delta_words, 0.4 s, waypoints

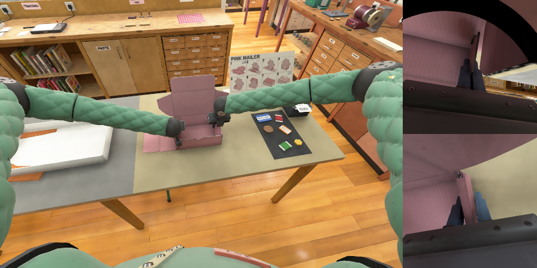R 84 723 658, -6 95 29, 98 1 18, 21. L -147 697 631, -11 71 70, -99 0 -15, 2. Base. Head 2 50. Camera 753, 0 77 64, 100 0 0

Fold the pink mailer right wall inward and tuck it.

R right 1 away 1 tipaway 1 tipright 1 close 21 L left 2 down 2 away 2 tipaway 2 tipleft 1 close 2 B500500500
